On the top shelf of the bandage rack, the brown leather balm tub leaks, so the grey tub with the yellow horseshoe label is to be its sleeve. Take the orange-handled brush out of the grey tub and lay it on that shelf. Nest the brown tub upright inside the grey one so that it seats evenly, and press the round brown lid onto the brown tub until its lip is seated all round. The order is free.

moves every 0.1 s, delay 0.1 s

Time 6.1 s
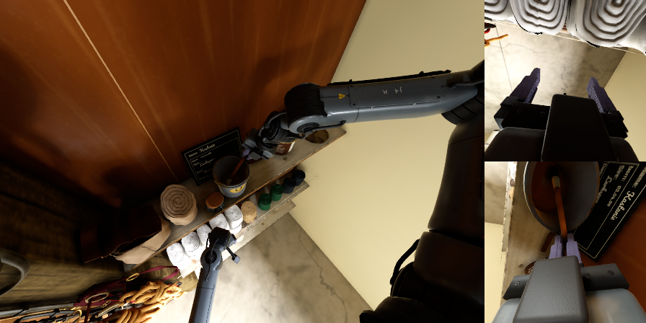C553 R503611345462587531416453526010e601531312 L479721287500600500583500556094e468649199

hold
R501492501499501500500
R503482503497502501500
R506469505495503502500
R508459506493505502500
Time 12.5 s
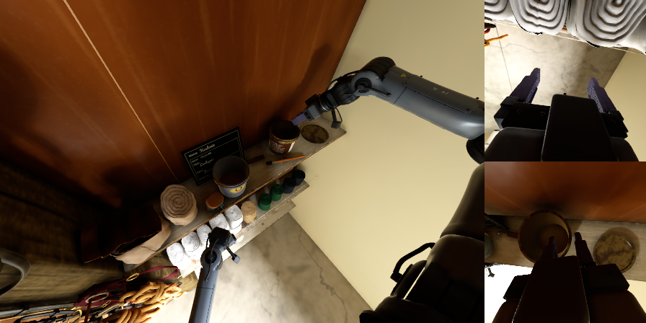C553 R558609394458582539568500573036e627550302 L479722287500600500583500556094e468649199

R498500505
hold
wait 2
R500500500
hold
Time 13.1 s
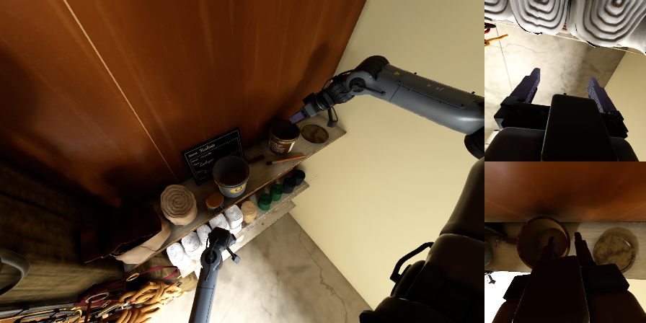C553 R557609396460582541571500570036e624547304 L479721287500600500583500556094e468649199

hold
R499506501
R497513503
R497517503
R498516502500501500464
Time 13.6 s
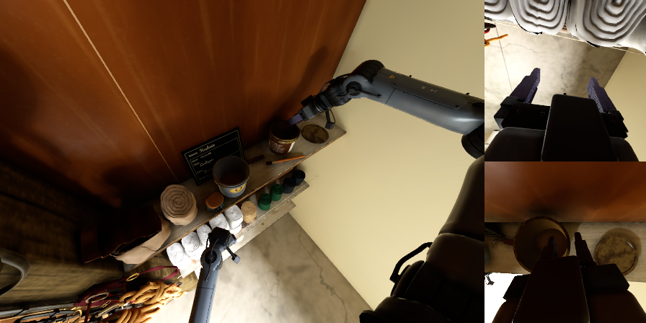C553 R556613397460582540571500570036e623547304 L479721287500600500583500556094e468649199

R499515501
R499512501
R500507500
hold
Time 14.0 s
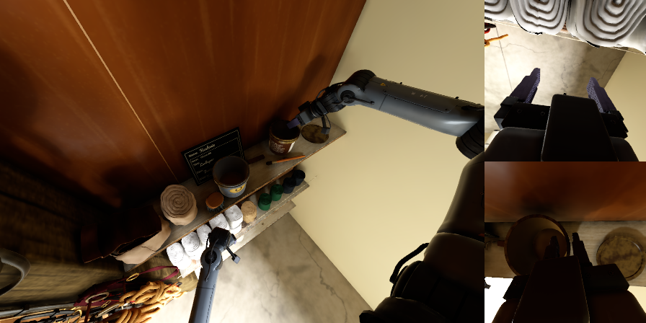C553 R556619398460582541572500570021e622548306 L479721287500600500583500556094e468649199

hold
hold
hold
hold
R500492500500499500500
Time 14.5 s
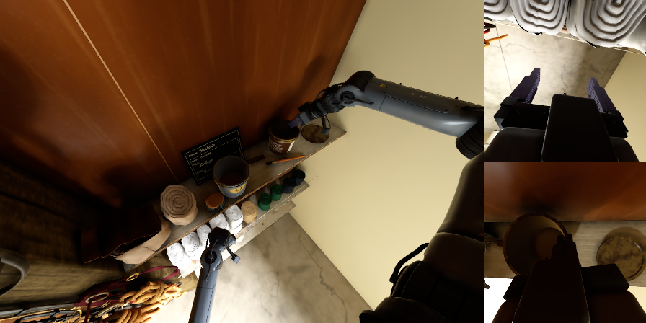C553 R556619397460582541572500570005e622549306 L479721287500600500583500556094e468649199

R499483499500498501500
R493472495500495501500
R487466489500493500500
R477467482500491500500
